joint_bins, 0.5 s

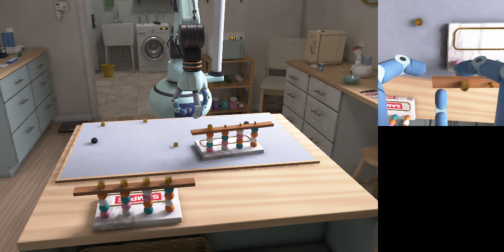R joints 13 43 66 1 67 -70, 609 -144 142, 1 0 -100, 55 83 1, 44, tips 0 -31 133, 26 15 132, -26 15 132. Torso joints 317. Base. Camera 1562 -448 516, -88 27 -38, 30 95 -1

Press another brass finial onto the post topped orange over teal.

145 125 179 130 81 109 79 128 128 128 128 128 128 128 128 128 128 128 128 128
